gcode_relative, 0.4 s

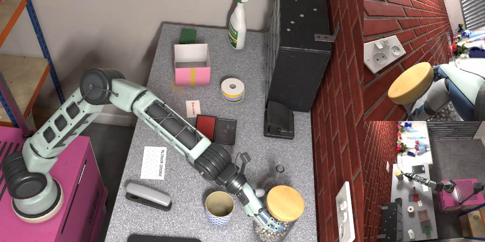R 1106 -192 1050, 91 12 -40, 13 -99 0, 81, tips 9 -9 103, 16 96 100, 2 95 103, -12 94 100, -23 87 86. Camera 927 -736 2094, -9 61 -79, 99 15 -1

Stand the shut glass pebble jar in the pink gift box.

G91 G1 X-0.3 Y-0.4 Z9.0 A0.0 B0.0 C0.0 S76.7
M100 (thumb) 1.0 0.3 0.5
M100 (middle) 0.4 -1.6 0.0
M100 (ring) -0.3 -1.2 0.7
